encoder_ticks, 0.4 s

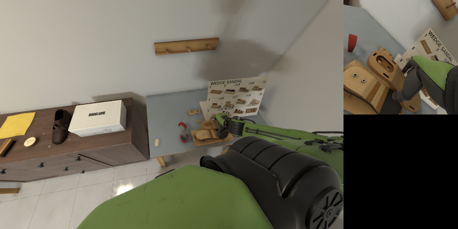R joints -46 68 118 -44 71, 316 -429 119, 0 -17 -99, 97 -22 4, 37, tips 15 11 124, 15 82 126, 6 45 63, -10 43 56. Torso joints 841. Base. Head -22 58. Camera 115 -26 781, 49 -20 -85, -38 -93 0
1524,2820,3385,1543,2861,37,15,11,124,15,82,126,6,45,63,-10,43,56,841,0,0,2048,1797,2708

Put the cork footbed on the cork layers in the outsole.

1516,2837,3391,1540,2878,22,16,29,122,16,64,123,6,45,63,-10,43,56,807,0,0,2048,1797,2707
